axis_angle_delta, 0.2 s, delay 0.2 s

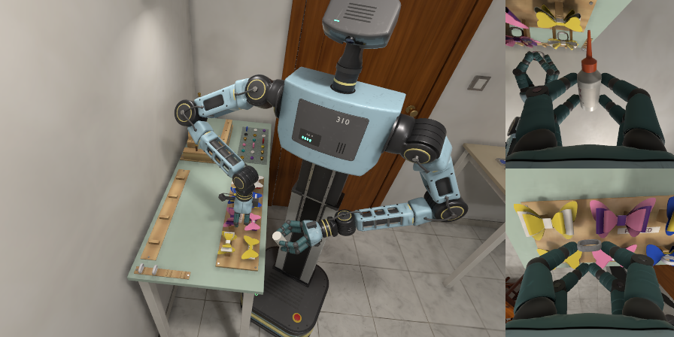R 214 -201 114, 0 -1 -100, -92 -40 0, 30, tips 18 -24 131, 19 23 131, -19 4 131, -19 -8 131. L 253 -20 169, 59 -75 -31, 79 62 0, 27, tips 19 21 131, 19 -22 131, -19 -22 131, -19 21 131. Base. Camera 818 118 963, -68 -33 -65, -49 87 7

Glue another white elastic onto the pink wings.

right position: -7.7 3.6 -2.7; rotation: 0.72 0.55 0.42 0.5; gripper: 1.5; thumb: 0.0 0.3 -0.1; index: 0.0 -0.5 -0.1; middle: 0.0 -0.5 -0.2; ring: 0.0 0.5 -0.2
left position: 0.0 0.0 0.0; rotation: -0.86 0.51 -0.02 0.1; gripper: 1.2; thumb: 0.0 -0.4 -0.1; index: 0.3 0.7 -0.2; middle: 0.1 0.7 -0.2; ring: 0.0 -0.7 -0.2
base: 0.0 0.0 0.0
